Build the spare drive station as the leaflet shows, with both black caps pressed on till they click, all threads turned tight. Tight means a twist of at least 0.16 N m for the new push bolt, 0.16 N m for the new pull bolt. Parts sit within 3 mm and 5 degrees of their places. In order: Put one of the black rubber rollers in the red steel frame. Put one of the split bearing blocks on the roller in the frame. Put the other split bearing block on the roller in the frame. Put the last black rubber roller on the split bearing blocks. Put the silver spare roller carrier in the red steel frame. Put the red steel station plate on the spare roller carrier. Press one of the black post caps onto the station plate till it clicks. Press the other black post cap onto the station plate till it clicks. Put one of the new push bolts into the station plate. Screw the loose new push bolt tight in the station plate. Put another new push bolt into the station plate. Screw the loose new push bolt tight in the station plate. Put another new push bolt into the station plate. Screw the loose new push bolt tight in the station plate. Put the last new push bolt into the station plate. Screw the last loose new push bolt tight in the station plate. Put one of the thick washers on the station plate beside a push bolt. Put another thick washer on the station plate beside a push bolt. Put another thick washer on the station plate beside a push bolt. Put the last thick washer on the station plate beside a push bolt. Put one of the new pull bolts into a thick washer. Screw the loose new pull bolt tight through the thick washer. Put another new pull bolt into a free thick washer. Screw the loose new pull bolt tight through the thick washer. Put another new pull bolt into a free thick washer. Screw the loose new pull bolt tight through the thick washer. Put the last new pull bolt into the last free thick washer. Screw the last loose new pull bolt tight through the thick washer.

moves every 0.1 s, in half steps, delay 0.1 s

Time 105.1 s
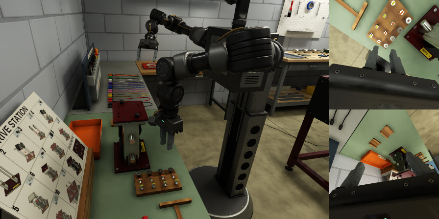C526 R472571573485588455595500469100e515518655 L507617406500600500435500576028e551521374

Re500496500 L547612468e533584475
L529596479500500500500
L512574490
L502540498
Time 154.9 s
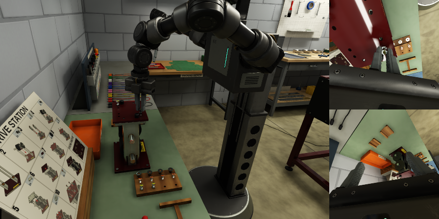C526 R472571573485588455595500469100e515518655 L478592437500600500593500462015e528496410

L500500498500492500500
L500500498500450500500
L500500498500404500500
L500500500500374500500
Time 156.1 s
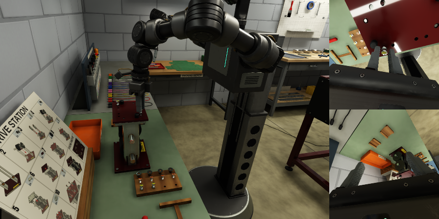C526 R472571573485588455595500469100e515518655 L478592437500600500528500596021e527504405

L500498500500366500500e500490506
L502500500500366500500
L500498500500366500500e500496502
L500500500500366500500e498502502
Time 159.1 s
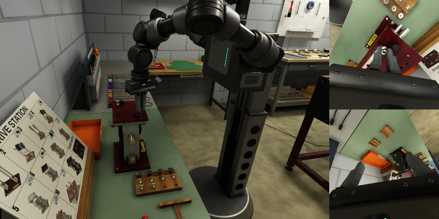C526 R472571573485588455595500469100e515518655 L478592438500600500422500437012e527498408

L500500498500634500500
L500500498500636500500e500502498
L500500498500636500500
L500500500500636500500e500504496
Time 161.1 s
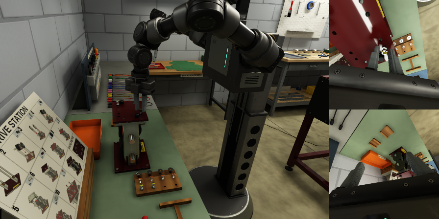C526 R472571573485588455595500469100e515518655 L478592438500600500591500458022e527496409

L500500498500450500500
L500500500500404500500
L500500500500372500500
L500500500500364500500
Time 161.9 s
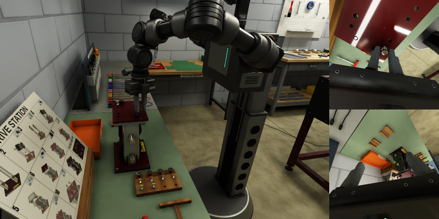C526 R472571573485588455595500469100e515518655 L478592437500600500574500568021e527503405

L500500500500366500500
L500500500500366500500e500498500
L500500500500364500500
L500498500500366500500e500492506
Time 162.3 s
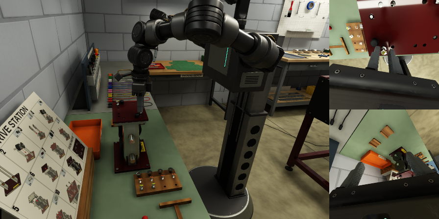C526 R472571573485588455595500469100e515518655 L478593438500600500495500600021e526505404

L500500500500364500500
L500500500500364500500e500494504
L500500500500366500500e500498502
L500498500500364500500e500496502
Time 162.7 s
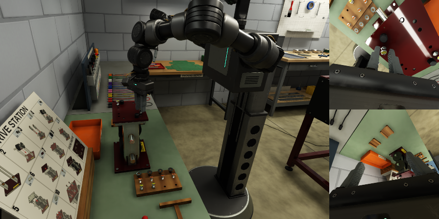C526 R472571573485588455595500469100e515518655 L478592437500600500420500560021e526505405

L502500500500366500500e500500500
L500500500500364500500
L500500498500366500500e500498502
L500500500500366500500e500500500
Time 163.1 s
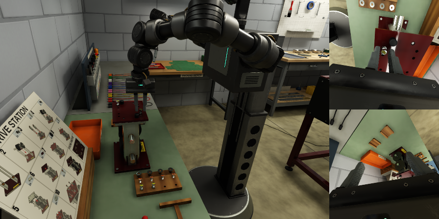C526 R472571573485588455595500469100e515518655 L478592438500600500403500476021e526504405

L502500500500366500500e502490504
L502500500500366500500
L500498498500364500500e498508498
L500500500500374500500e500500500
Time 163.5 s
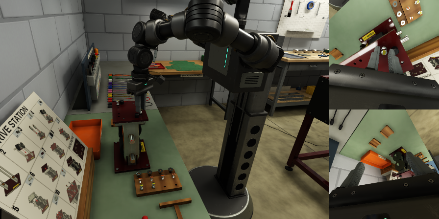C526 R472571573485588455595500469100e515518655 L478592437500600500458500409021e526504405

L500500500502414500500
L500500500500460500487
hold
L500500500
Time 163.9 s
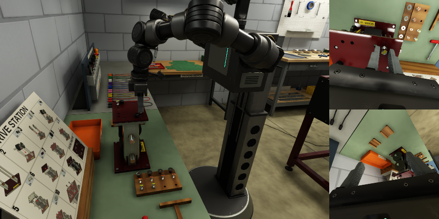C526 R472571573485588455595500469100e515518655 L478592437500600500516500401021e527504405

hold
hold
hold
L500500500502550500500
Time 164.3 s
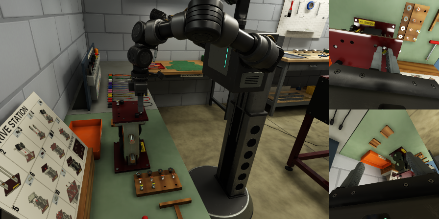C526 R472571573485588455595500469100e515518655 L478592437500600500517500401012e526504405

L500500500502598500500e504480508
L500500500500630500500
L500500500500632500500
L500500500500636500500e501476516
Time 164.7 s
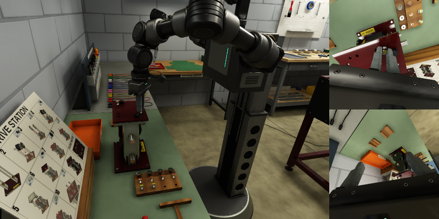C526 R472571573485588455595500469100e515518655 L478592437500600500457500410012e527502406

L500500500500634500500
L500500500500634500500e502488508
L500500500500634500500e500502500
L500500498500636500500
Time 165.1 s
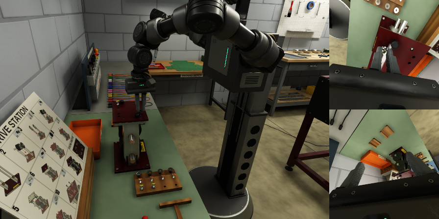C526 R472571573485588455595500469100e515518655 L478592438501600500403501476012e527498409

L500500498500634502500e500502496
L500500498500636502500
L500500500500636500500e500504496
L498500500500636500500
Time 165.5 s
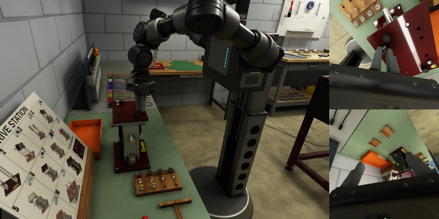C526 R472571573485588455595500469100e515518655 L478592438500600500420500560012e527498408

L498500500500636500500e500504498
L498500500502634500500
L498500500502636500500e500504496
L498500500502634500500
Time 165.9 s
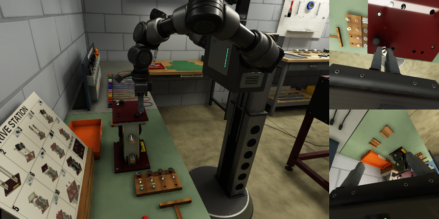C526 R472571573485588455595500469100e515518655 L478592437501600500496500600012e527498408

L498500500502634502500e500504496
L498500500502634502500e500502498
L498500502502636500500e500506494
L498500502500636500500
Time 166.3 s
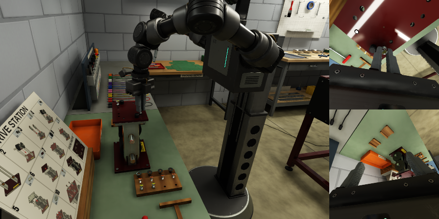C526 R472571573485588455595500469100e515518655 L478593437500600500574500567012e527498408

L500500502500636500500e500498502
L500500502502634500500e502500498
L500500502502626500510
L500500502502586500509
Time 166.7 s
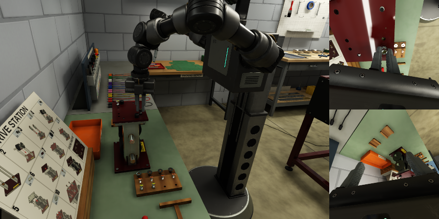C526 R472571573485588455595500469100e515518655 L478593437500600500600500495012e527498408

hold
L500500500500508500500
L500500500500492500500
L500500498500452500500
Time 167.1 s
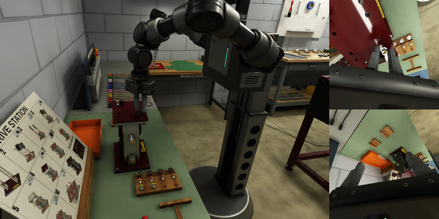C526 R472571573485588455595500469100e515518655 L478593438500600500591500458021e527497409

L502502500500408500500
L500502500500378500500
L500502500500370500500
L500500498500370500500
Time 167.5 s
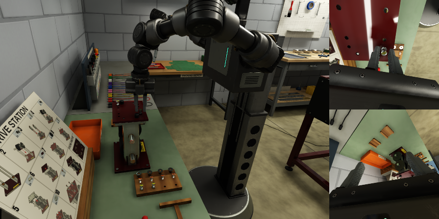C526 R472571573485588455595500469100e515518655 L478593438500600500599500516021e527500407

L500500498500370500500
L500498500498370500500e496518494
L502500500498370500500e498502502
L502500500500370500500
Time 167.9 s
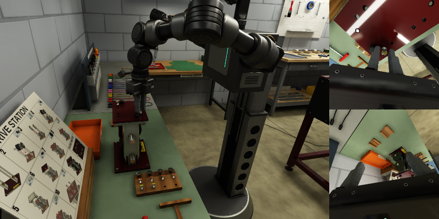C526 R472571573485588455595500469100e515518655 L478593437500600500553500585021e526505405

L500500502500370500500e502494502
L500500500500370500500
L500498500500372500500e500492506
L500500500500370500500e500496502
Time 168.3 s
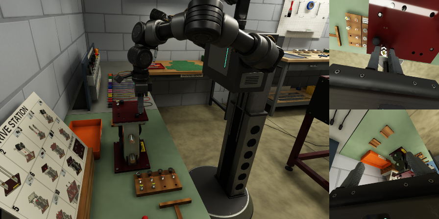C526 R472571573485588455595500469100e515518655 L478593438500600500482500598021e526505405

L500500500500370500500
L500500500500370500500e500500500
L500500498500370500500
L500498500500370500500e500494504
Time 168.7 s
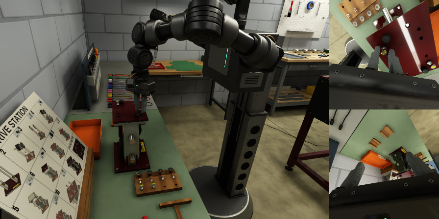C526 R472571573485588455595500469100e515518655 L478593437500600500409500541021e526505405

L502500500500370500500e500500500
L502500500500370500500e500494502
L502500500500378500500e500498502
L500500500500418500500
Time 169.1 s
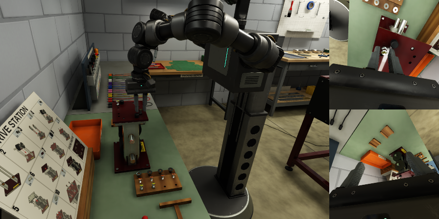C526 R472571573485588455595500469100e515518655 L478593438500600500405500468021e526505405

L500500500500462500485
hold
hold
hold
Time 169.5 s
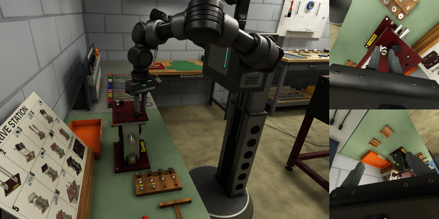C526 R472571573485588455595500469100e515518655 L478593437500600500423500436021e526504405

hold
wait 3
L500500500500550500500
L500500500500598500500e502480510
L500500500500632500500
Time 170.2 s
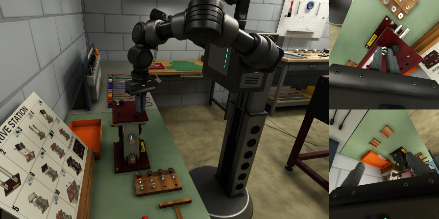C526 R472571573485588455595500469100e515518655 L478593437500600500422500437012e526504405

L500500500500634500500
L500500500500634500500e504476514
L500500500500636500500e502486508
L500500500500636500500
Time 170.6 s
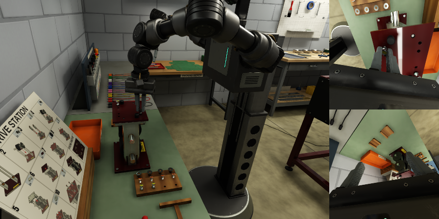C526 R472571573485588455595500469100e515518655 L478593437500600500403500525012e527500407

L500500500500636500500e498502500
L500500500500636500500
L500500500500636500500e500502500
L498500500500634500500
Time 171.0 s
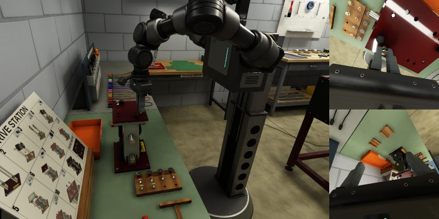C526 R472571573485588455595500469100e515518655 L478593437500600500459500591012e527499408

L498500500500636500500e500504498
L498500500500636500500
L498500500502636500500e500504496
L500500500502634500500e500500498
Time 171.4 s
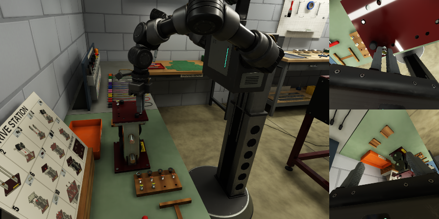C526 R472571573485588455595500469100e515518655 L478593437500600500545500590012e527498408

L500500502500634500500e500504496
L500500502500636500500
L500500502500636500500e500502500
L500500502502636500500
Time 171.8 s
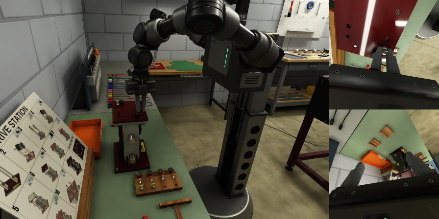C526 R472571573485588455595500469100e515518655 L478593437500600500594500533012e527498408

L500500502502630500500e500496502
L500500502500588500500
L500500500500542500500
hold
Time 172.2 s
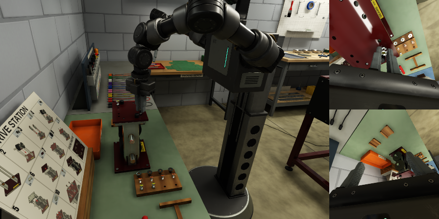C526 R472571573485588455595500469100e515518655 L478593438500600500587500451013e527497409

hold
hold
L498500498500484500510
L498500498500472500508
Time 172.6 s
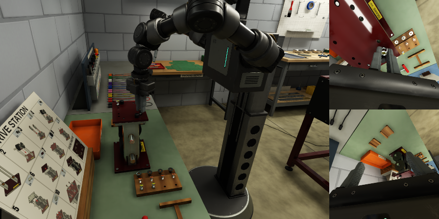C526 R472571573485588455595500469100e515518655 L478593438500600500582500443013e527497409

L500500500500474500500
hold
hold
hold
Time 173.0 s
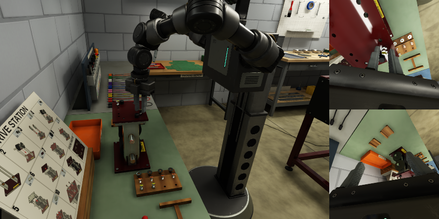C526 R472571573485588455595500469100e515518655 L478593437500600500590500455021e527498408

L500500500
hold
hold
L502482496500492500500
L504466490500482500500
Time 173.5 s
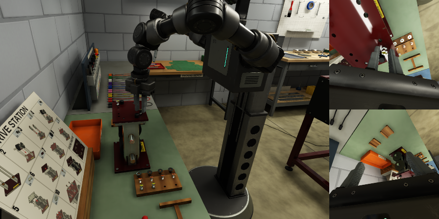C526 R472571573485588455595500469100e515518655 L478593437500600500590500455021e527498408

L513468468500458500500
L526488445500434500507
L535514425500410500500
L535532417500398500500
